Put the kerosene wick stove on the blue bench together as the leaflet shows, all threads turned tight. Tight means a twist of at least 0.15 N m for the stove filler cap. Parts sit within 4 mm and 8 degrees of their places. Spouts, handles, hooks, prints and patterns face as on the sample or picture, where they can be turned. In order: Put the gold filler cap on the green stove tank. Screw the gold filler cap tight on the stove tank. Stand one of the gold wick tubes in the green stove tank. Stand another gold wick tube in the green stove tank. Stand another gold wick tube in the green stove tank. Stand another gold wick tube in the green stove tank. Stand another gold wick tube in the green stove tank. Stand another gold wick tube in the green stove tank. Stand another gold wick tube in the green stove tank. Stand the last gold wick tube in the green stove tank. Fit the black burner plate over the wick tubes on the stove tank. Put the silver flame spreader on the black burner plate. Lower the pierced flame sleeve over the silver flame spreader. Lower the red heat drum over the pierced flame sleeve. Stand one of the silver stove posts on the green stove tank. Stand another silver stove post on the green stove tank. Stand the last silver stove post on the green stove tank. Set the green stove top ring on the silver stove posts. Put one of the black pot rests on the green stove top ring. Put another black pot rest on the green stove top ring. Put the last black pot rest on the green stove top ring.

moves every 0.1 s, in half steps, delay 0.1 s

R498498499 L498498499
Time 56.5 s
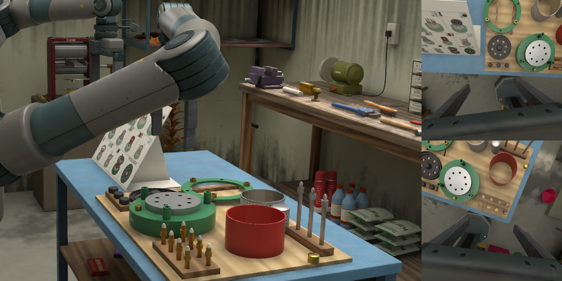C513 R480589624500600500558500418128e492536541 L425586737500600500558500418128e343532757

B504503496
B513511484
B526521469
B537530458
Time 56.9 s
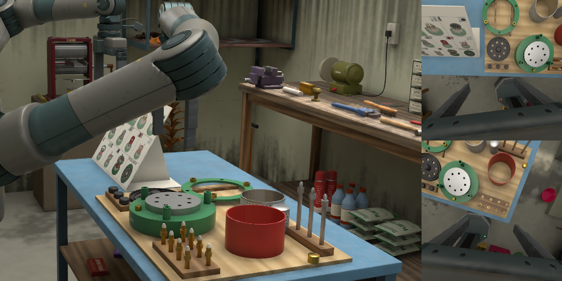C513 R482589623500600500554500416128e491536541 L432585738500600500554500416128e352532764

B542533454
B540532455
B533527461
B522518473
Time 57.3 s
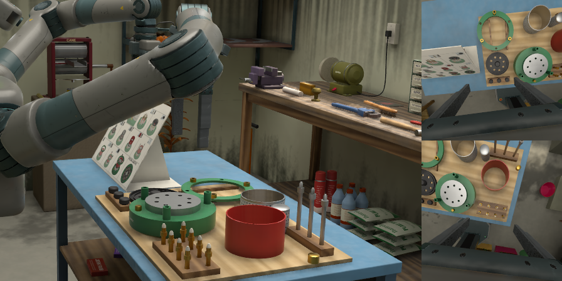C513 R491590629499600499543500410128e488536544 L456587750499600499543500410128e379532782

hold
hold
hold
hold
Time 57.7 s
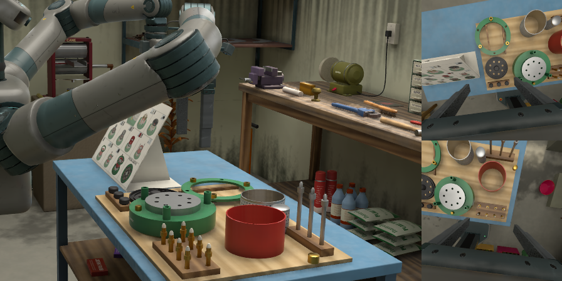C513 R491589627500600500541500409128e488536543 L458585748500600500541500409128e382532784

L503504505
hold
hold
hold
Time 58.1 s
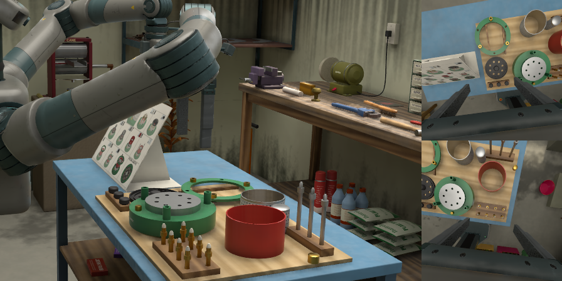C513 R492589628500600500541500409128e488536544 L459587749500600500541500409128e383532784

hold
hold
hold
R502500501500500500460
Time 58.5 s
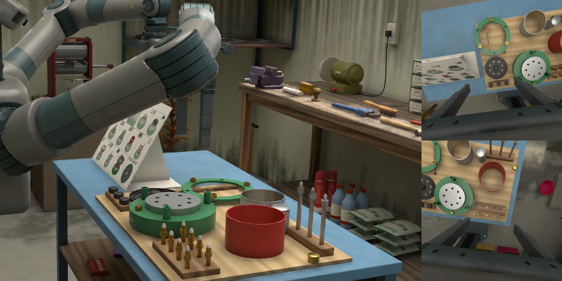C513 R492589627500600500541500409128e488536544 L459586749500600500541500409128e383532784

R518510501500498500460
R539522500500498500460
R568542502500496500460
R590556503500496500460e526540513
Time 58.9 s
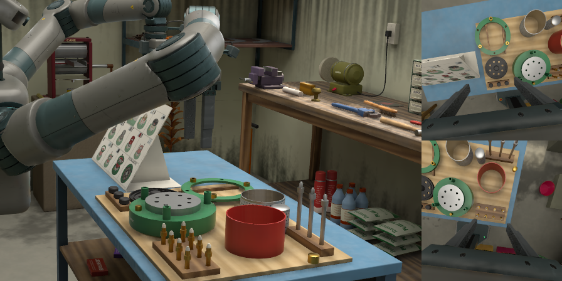C513 R497592628500600500542500409055e490539544 L459586749500600500541500409128e383532784

R604564505500494500487e528542518
R608568506501494498500e528542520
R606570506501494498500e529544524
R606572506501494498500e530544529
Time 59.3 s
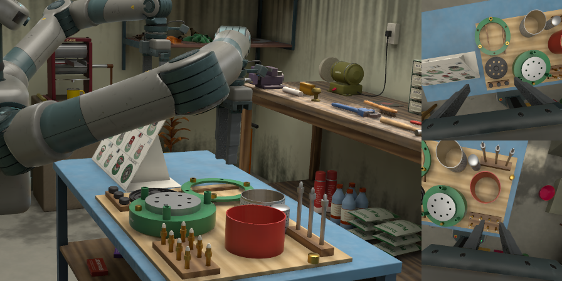C513 R516604629499600500545500411042e494546547 L459586749500600500541500409128e383532784

R604574505
R604576507501494496500
R604578507501494496500
R602580506501494496500
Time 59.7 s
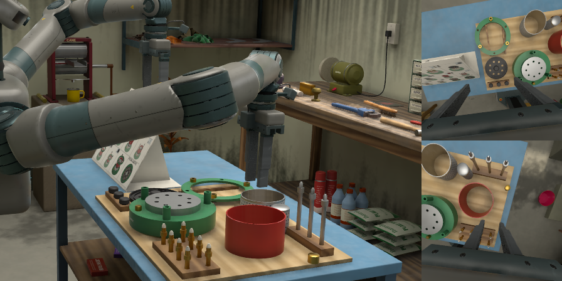C513 R534617630499600500548500412042e499554552 L459586749500600500541500409128e383532784

R600582506
R595586507501496498500e526546550
R592590506501494498500
R587594507
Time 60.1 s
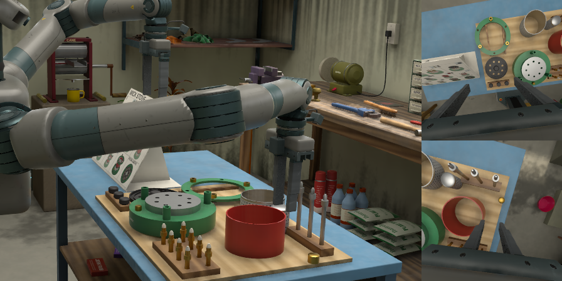C513 R550632631498600500550501414042e504562560 L459586749500600500541500409128e383532784

R578598504501496496500
R567600505501496496500
R545590504
R526572503
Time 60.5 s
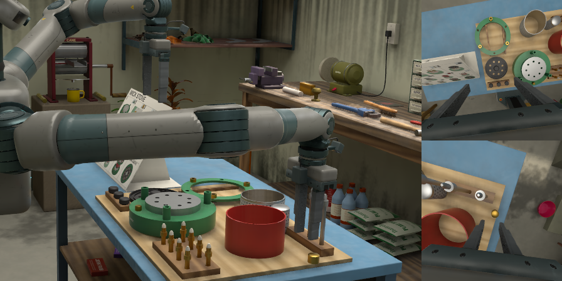C513 R562649631499600500552500415042e507572568 L459586749500600500541500409128e383532784

R510542501
R502518501
hold
hold
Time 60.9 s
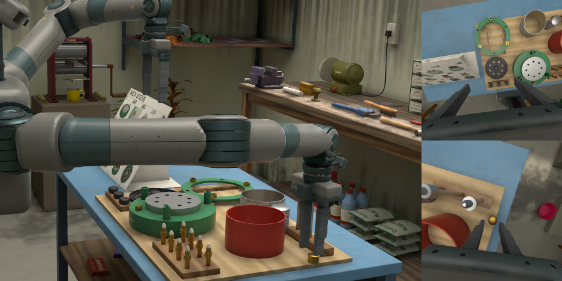C513 R564655632500600500553500415042e507575568 L459586749500600500541500409128e383532784

hold
hold
hold
R498498499
R496496499
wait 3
R502508499
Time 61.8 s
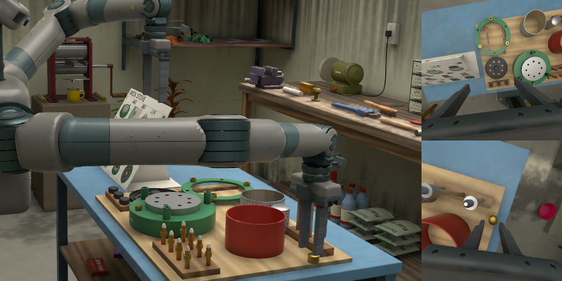C513 R564654632500600500553500415042e507575568 L459586749500600500541500409128e383532784

R505518497
R505524497
R502524499
R500516500
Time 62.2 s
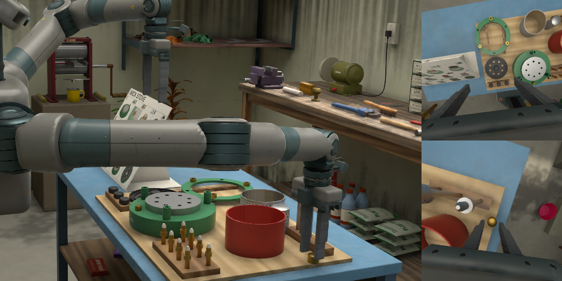C513 R565658631500600500553500415042e508577569 L459586749500600500541500409128e383532784

R498510499500500500481
hold
R498498499
hold
R498496499500500500495
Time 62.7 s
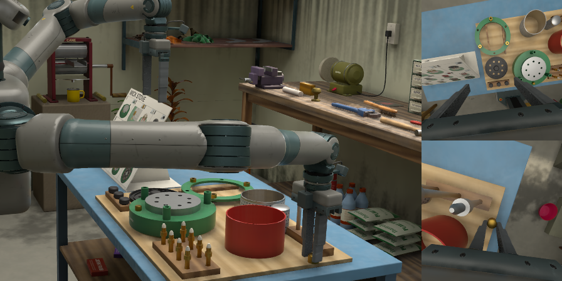C513 R565659631500600500553500415027e508578569 L459586749500600500541500409128e383532784

hold
R496490499
R496470499
R491444502500498500500e497468503
R475416510500496500500
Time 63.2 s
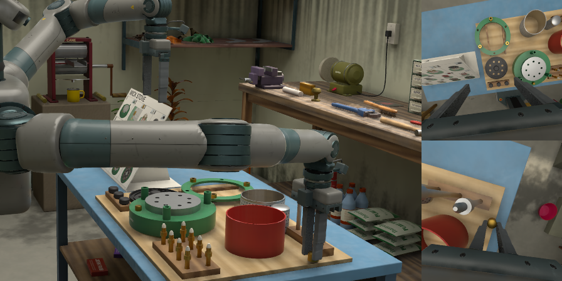C513 R565656632500600500553500415027e507575569 L459586749500600500541500409128e383532784

R454398519500492500500
R426398528500490500500
R408410535500488500500
R392426540499486502500
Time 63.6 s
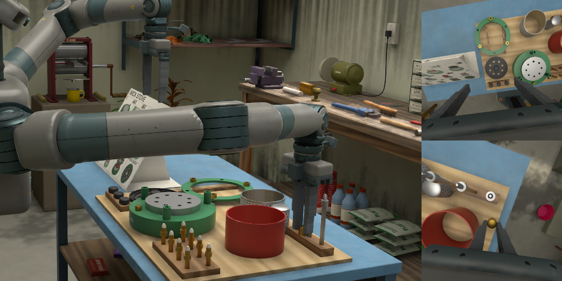C513 R555639636501600500557500418027e505566565 L459586749500600500541500409128e383532784

R385440544499484502500
R380450547499482502500
R377458548499482502500e494466509
R373466549499482502500e495468517
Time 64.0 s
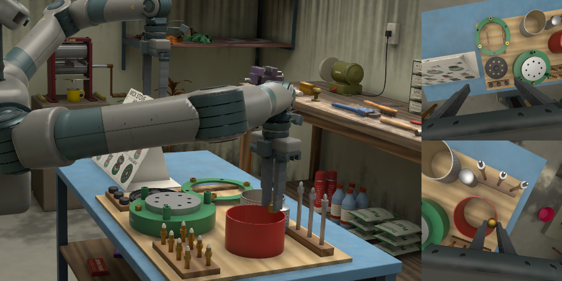C513 R535630643501600500565499424027e504560564 L459586749500600500541500409128e383532784

R373470551499482502500e498470524
R370478552499482502500e500476531
R370482552501482502500e500478537
R370488552501482502500e501478544
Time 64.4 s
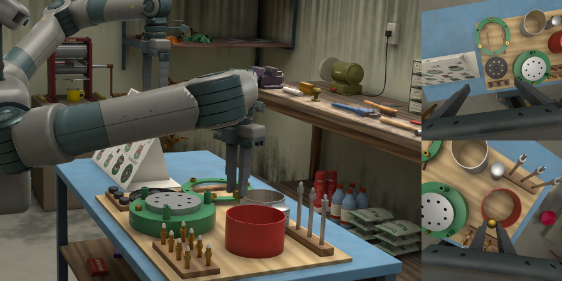C513 R514626652501600500573499431027e503554568 L459586749500600500541500409128e383532784

R371492550501482502500
R371496550499480502500
R371502550499480502500
R371508550499480502500
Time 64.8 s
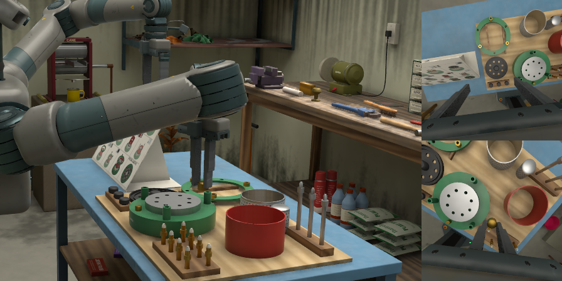C513 R492625661501600500580499440027e503550578 L459586749500600500541500409128e383532784

R371514550501482502500e498488584
R373522549501482502500e496492592
R376530548502482501500e493494597
R382546545500484500500
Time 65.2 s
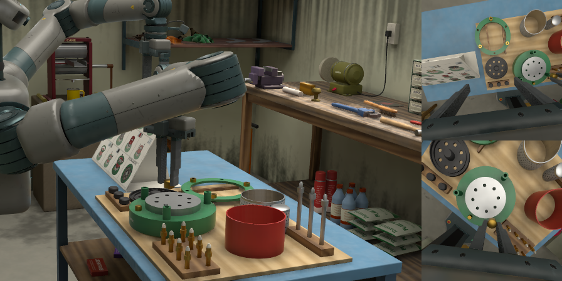C513 R471629670500600500586499449027e503548593 L459586749500600500541500409128e383532784

R396558541500486500500
R424566527499490502500
R455560515501494502500
R481542503
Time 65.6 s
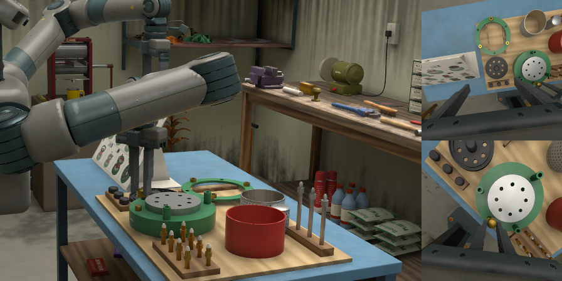C513 R456639676500600499589499455027e502552608 L459586749500600500541500409128e383532784

hold
hold
hold
hold
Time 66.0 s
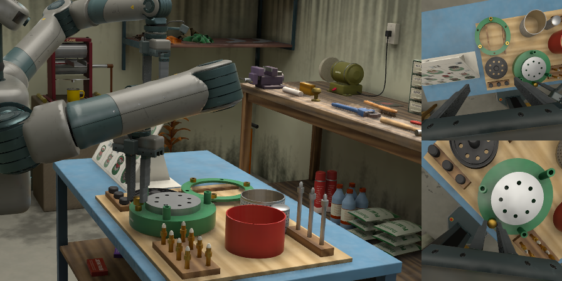C513 R456642676500600500589500455027e502554609 L459586749500600500541500409128e383532784

hold
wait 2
R501500496
hold
hold
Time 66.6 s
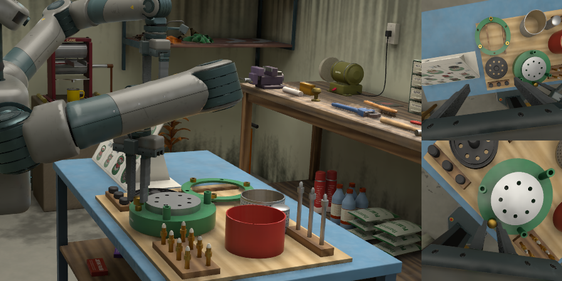C513 R456642676500600500589500455027e503554608 L459586749500600500541500409128e383532784

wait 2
R499502498
R498504499
R498508499
R498510499
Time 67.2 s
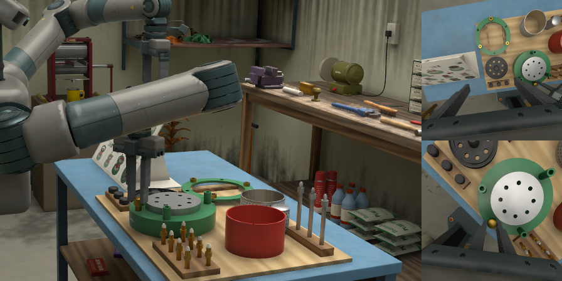C513 R456643676500600500589500455027e503555609 L459586749500600500541500409128e383532784

R499510498
R499510498
R499512498
R499510498
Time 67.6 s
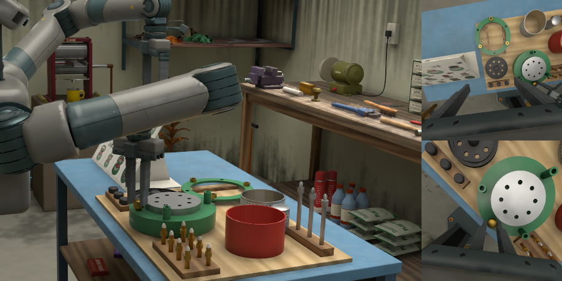C513 R456645676500600500589500455027e503556609 L459586749500600500541500409128e383532784

hold
R500504500
Re500498500
hold
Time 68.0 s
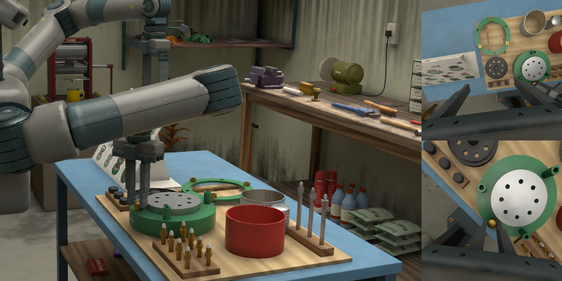C513 R456645676500600500589500455027e503557609 L459586749500600500541500409128e383532784

R501498498e500504500
hold
hold
hold
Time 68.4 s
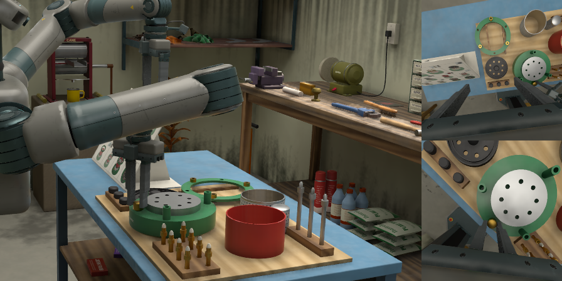C513 R456645676500600500589500455027e503557609 L459586749500600500541500409128e383532784

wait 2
R498500501501538498500
R498500501501574498500
R497500503501604498500e494484509
R497500503501614498500
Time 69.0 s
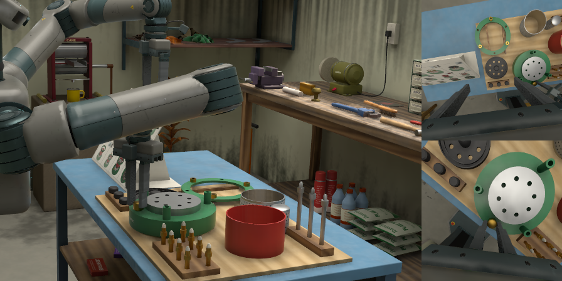C513 R455645676500600500576500435027e503556610 L459586749500600500541500409128e383532784

R499500504501616498500
R499500504501618498500e491480510
R501500504501618498500
R501500504499610498500
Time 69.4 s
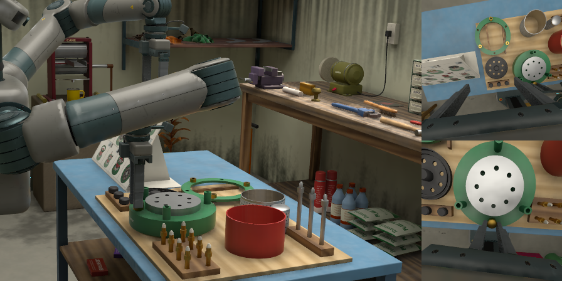C513 R455646677500600500518500402027e501552611 L459586749500600500541500409128e383532784

R501500502499578498500
R502498501499536498510
R501498498501478498506e500502500
R502498494500430500500
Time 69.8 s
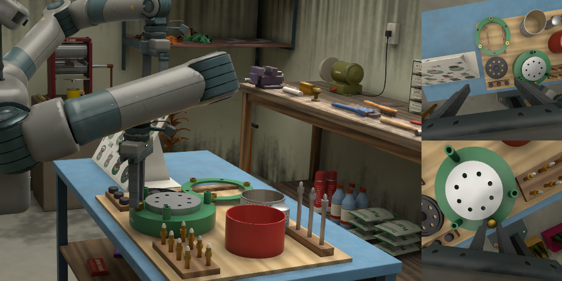C513 R455646678500600499478499403036e500551612 L459586749500600500541500409128e383532784

R498498491500400500500e508518492
R500498492500388500500e511524490
R500500494500386500500e508518494
R502500494499384502500
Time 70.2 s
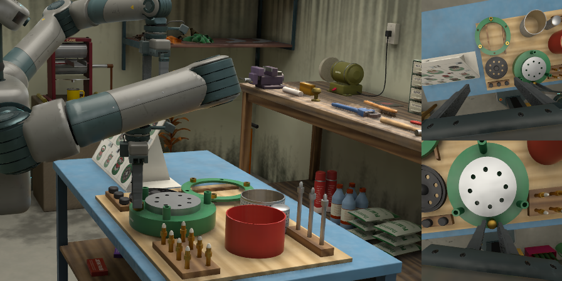C513 R455645677501600500533499406033e502554611 L459586749500600500541500409128e383532784

R502500494499384502500
R502498494500390500500
R501498496502422501500
R501498498500466500490e503504497
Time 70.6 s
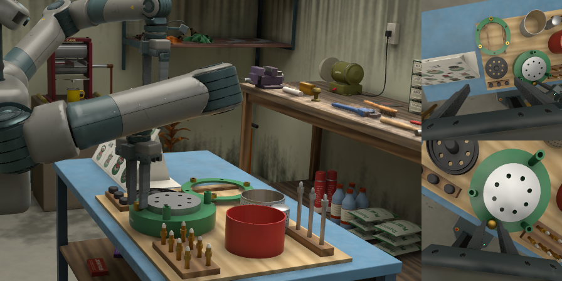C513 R456646676500600500584500446033e503558609 L459586749500600500541500409128e383532784

R499498498500524500500
R498498499501572498500
R496498499501602498500e495484505
R496498501501612498495
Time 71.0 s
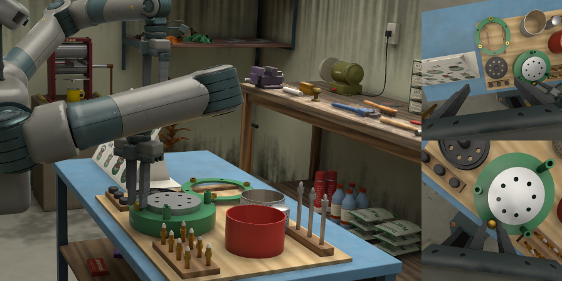C513 R456646676500600500575500434027e503556610 L459586749500600500541500409128e383532784

R498498501498614499500e491478510
R498498501498616499500
R498498501498616499500
R499500502499610498500e491478512
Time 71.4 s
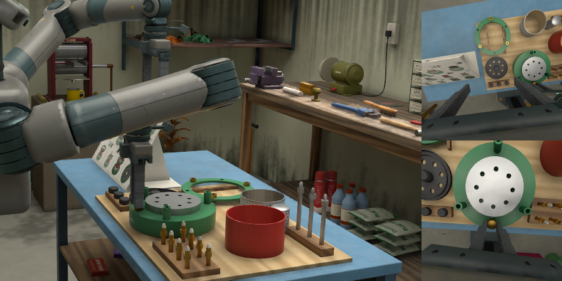C513 R455646677500600500509500400027e501552611 L459586749500600500541500409128e383532784

R500498500501578498500
R498498499500536500510
R499498498500476500506
R499498496500428500500
